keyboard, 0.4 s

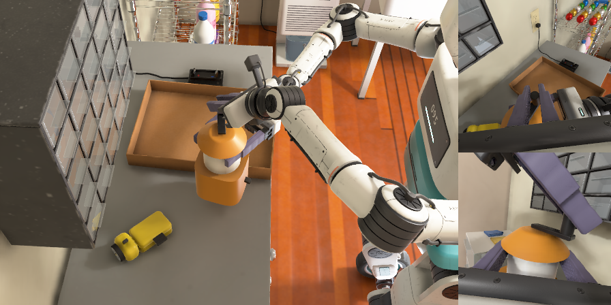R -33 977 743, -68 0 -73, -73 0 68, 88. L -25 908 821, -51 64 57, 75 0 66, 18. Camera 1215, 0 80 60, 100 0 0

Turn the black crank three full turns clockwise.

R> x10 L> d14 s2 x2
